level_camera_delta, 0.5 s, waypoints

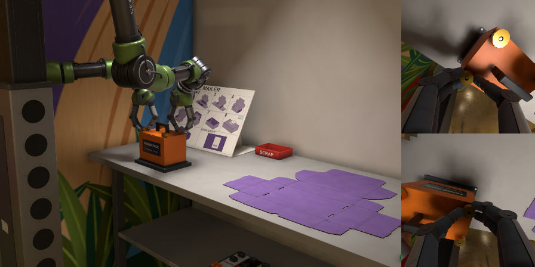R -70 338 1572, 0 100 0, 90 0 -44, 15, tips 0 -17 145, 12 14 146, -12 17 147. L -214 340 1605, 0 100 -1, 97 0 -25, 14, tips 0 16 144, 12 -16 146, -12 -15 146. Base. Camera 1285, 0 22 98, 100 -1 0

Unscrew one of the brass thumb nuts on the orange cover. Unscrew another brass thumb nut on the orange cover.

R501500501500528499505t500497500i500504500m500504500 L499499499500528500505t500503500i500496500m500496500
